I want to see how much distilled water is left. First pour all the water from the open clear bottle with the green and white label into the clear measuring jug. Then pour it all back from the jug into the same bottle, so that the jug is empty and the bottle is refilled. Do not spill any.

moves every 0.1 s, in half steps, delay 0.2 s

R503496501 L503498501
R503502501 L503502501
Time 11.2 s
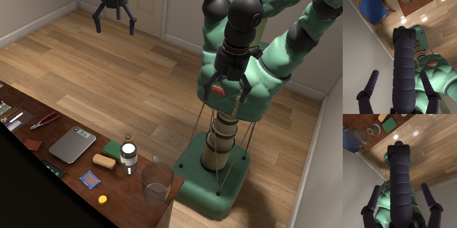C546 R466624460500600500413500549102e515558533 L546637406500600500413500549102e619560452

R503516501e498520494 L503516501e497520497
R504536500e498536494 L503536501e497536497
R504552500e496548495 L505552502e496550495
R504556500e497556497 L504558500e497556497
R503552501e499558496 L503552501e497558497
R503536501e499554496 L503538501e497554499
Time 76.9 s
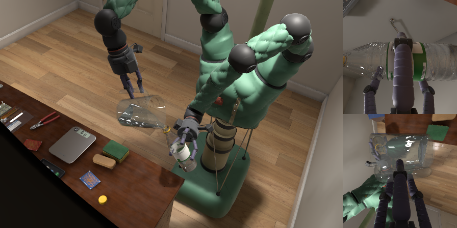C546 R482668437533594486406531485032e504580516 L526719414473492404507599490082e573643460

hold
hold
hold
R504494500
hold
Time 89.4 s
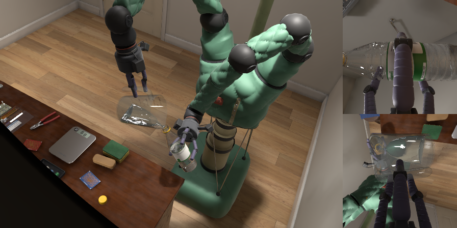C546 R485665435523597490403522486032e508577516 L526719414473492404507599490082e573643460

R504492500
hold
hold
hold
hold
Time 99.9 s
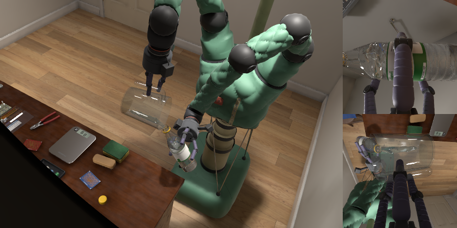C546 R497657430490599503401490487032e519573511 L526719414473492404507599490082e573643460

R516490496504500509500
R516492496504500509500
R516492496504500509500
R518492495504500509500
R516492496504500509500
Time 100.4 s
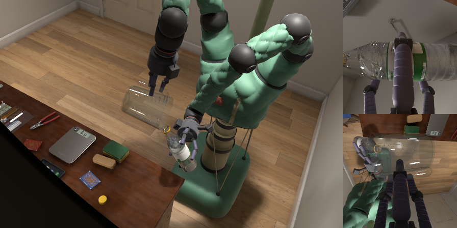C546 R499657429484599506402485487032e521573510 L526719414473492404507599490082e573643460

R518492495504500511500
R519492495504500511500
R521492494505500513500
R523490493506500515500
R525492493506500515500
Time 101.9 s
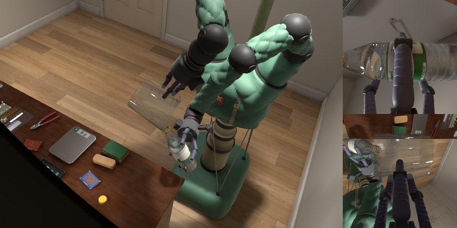C546 R510655425459590517409461484032e531574498 L526719414473492404507599490082e573643460

hold
R503496501
hold
hold
hold
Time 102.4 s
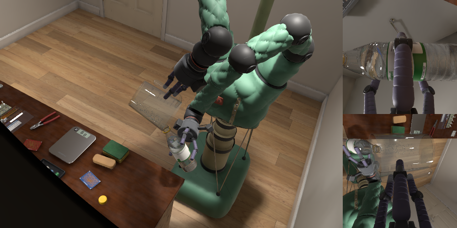C546 R510655425458589517410460484032e531574498 L526719414473492404507599490082e573643460

hold
hold
hold
R488492507497500493500
R469486514494500483500
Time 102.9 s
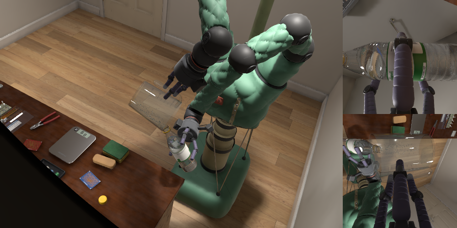C546 R510655424458589517410460484032e531574498 L526719414473492404507599490082e573643460

R438480528485500467500
R412478538480500452500
R392486548474500439500 L503496501
R383496551472500432500 L506496498499500503500
R381508552468500429500 L515500490503500507500
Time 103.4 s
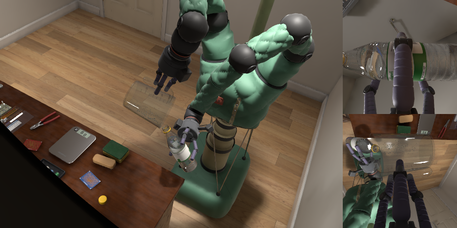C546 R498653429480598508403481487032e522572509 L526719414473492404507599490082e573643460

R382514550468502427500 L526502479506500515500
R388524549466504429500 L538506470509500524500
R396536548466510429500 L546508463511500530500
R417550545466518434500 L551510459512500532500
R438564539465526436500 L553510458513500534500
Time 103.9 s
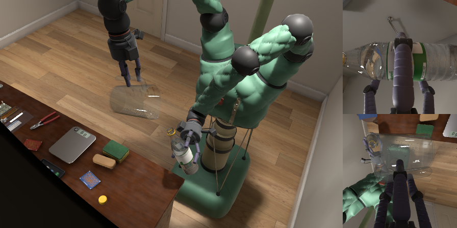C546 R475657439531594486405529487032e504578519 L531721410473494404496600494082e577643456

R465576531464534441500 L553510458513500534500
R488584520463540443500 L553510458513500534500
R513590506463544448500 L553512458513500534500
R534594487463550454500 L552510457513498534500
R556598468464554462500 L553510458513498534500
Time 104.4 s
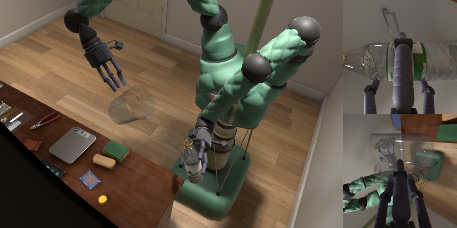C546 R467673445558567455423563495032e490590524 L541724401474496404474596504082e585644448

R575598450466556468500 L551510459512500532500
R590602438468558474500 L545508466511500528500
R598604430470556477500 L537506473509500522500
R601608427471554481500 L524502484
R602610425472552483500 L512498491503500507500
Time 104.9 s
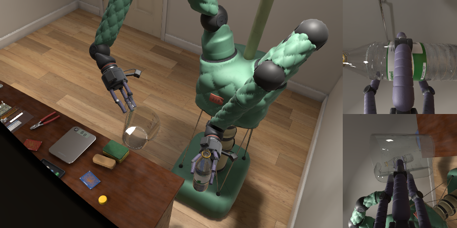C546 R478691436549541423438578502032e486597525 L549726394475499403456589511082e593645442

R600614425472550487500
R598620426470548490500e496648394 L504496499
R583626432472540494500
R569630439474530495500
R547620454480518497500
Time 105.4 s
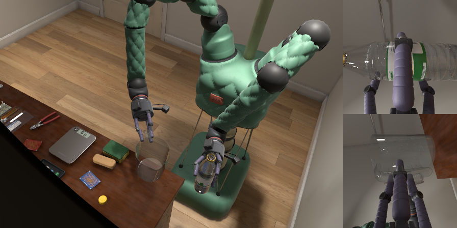C546 R498716419519518403448585506032e484623508 L551727392475500403452587512082e595645440

R531600469487510499500
R518568485
R512542491
R507520497
R506510498498500501539
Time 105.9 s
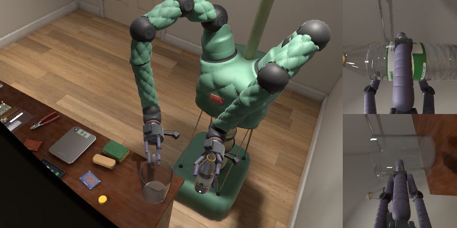C546 R503736413510509401449586503032e485647498 L551727392475500403452587512082e595645440

hold
hold
hold
hold
hold
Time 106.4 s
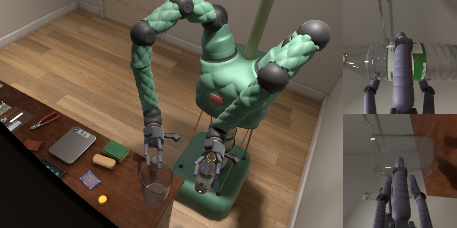C546 R503738413510508401449586502062e485649497 L551727392475500403452587512082e595645440

hold
hold
L501494502
L495484504
L485468506
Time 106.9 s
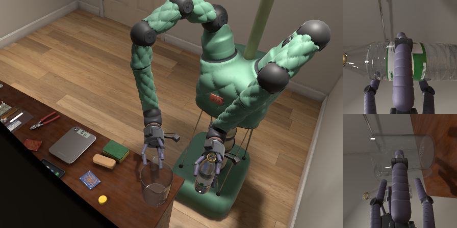C546 R503738413510508401449586502071e485649497 L551727392475500403452587512082e595645440

R501496504 L468444512500502500500
R503496507 L451424517
R501494519 L434412523
R500492534 L424408525500502500500
R497488555 L415412529501504502500
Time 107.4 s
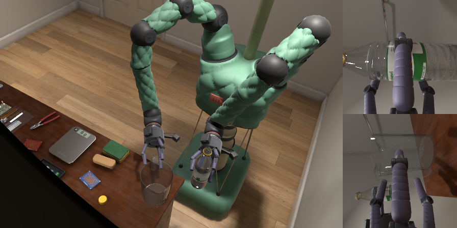C546 R503738413510508401449586502071e485649498 L546719394474500403452587513082e593639442

R491482572500500500505 L409418531
R475470591 L401428534
R454456603500498500511 L398440535500504500500
R424444604 L391450535
R399436594500498500505 L388462537500504500500
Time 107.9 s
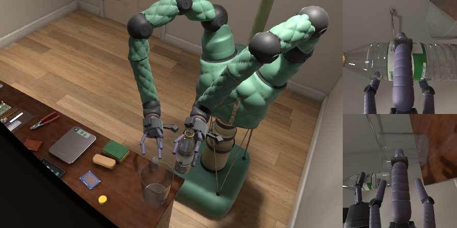C546 R501735426510509401449586502079e482647505 L528704400473500404452587514082e585626453

R375434576 L386476537499504503500
R359434556500500500505 L386492537499504503500
R349436537 L388512537501506502500
R344438523501500502506 L391526535
R340442512 L400546534
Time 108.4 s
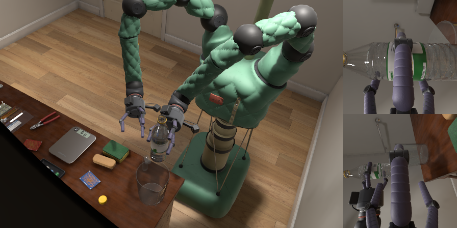C546 R476722443511508401450586502092e475632526 L502699407471500404452587514082e571628464

R339444504501500502505 L410562533500504500500
R347450497 L423586528
R362456493 L440608521
R396464493 L452606514
R434474495 L471614513
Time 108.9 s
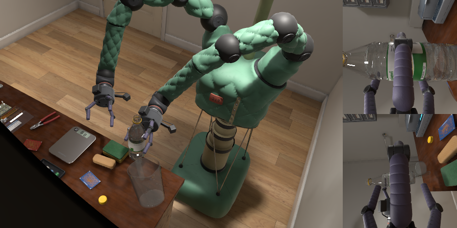C546 R444712444511509401449586502102e472630530 L483712413469498405452587514082e560646471

R468482500 L483602511
L491588505
L499566503
L502544499
L504524500
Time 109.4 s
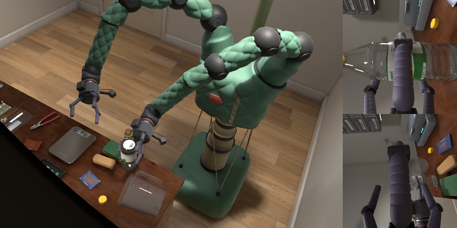C546 R435709443511509401449586502102e471631530 L478732415469500405453587515082e557667475

L504512500
hold
hold
hold
hold
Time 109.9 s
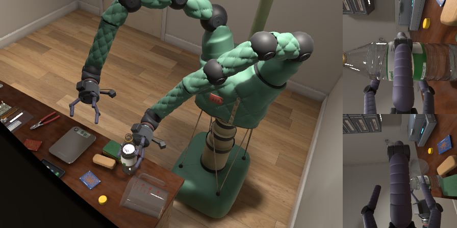C546 R435709443511509401449586502102e471631530 L479736415468500405453587516082e557670475

L503496501500500500520
hold
hold
hold
L504498500
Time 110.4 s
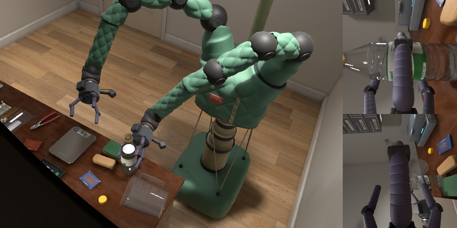C546 R435709443511509401449586502102e471631530 L479736415468500405453587516085e557670475

hold
L505498502
L508498510
L510496522
L517496538
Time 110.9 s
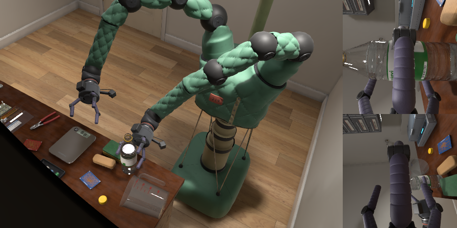C546 R435709443511509401449586502102e471631530 L479736415468500405453587516102e557670475

L521490556
L530480572
L533466586
L535450596
L534446594
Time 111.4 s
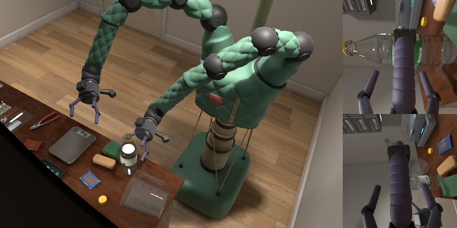C546 R435709443511509401449586502102e471631530 L483734426468500405453587516102e557665480

L528452579
R502496499 L523464553
L513478529
hold
hold
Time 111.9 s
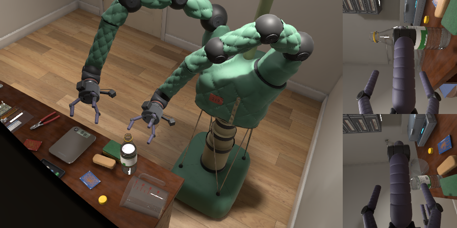C546 R435709443511509401449586502102e471631530 L488727440468500405453587516102e557655488

hold
hold
L509494501504500494500
L516494498507500484493
L530490495513502467500
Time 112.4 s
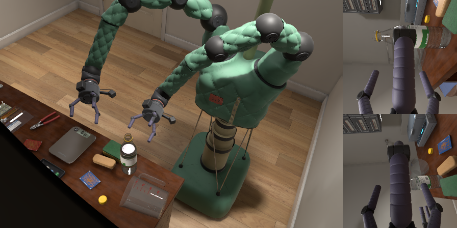C546 R435709443511509401449586502102e471631530 L488726441468500405453587516102e557654489

L543488490519504454488
L552488484523508442500
L556488479526510439483
L556488474527514436500
L554490468527516436494
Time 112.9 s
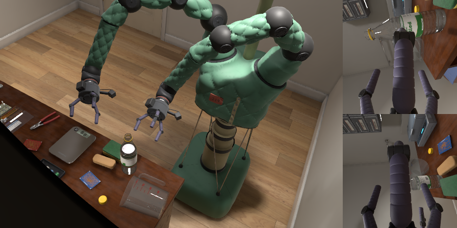C546 R435709443511509401449586502102e470631530 L494725439468518407478594526090e559641486

L550490464527520436500
L544492459528522438494
L539494455530526439500
L534498450531528441494
L529500448530532444500
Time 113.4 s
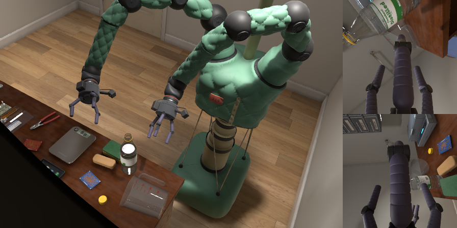C546 R435709443511509401449586502102e470631530 L505724431472551419528585544074e568618473

L524502446531536447495
L518504446532538449500
L513506446533540451494
L507510446533544453500
L503514445534546455494
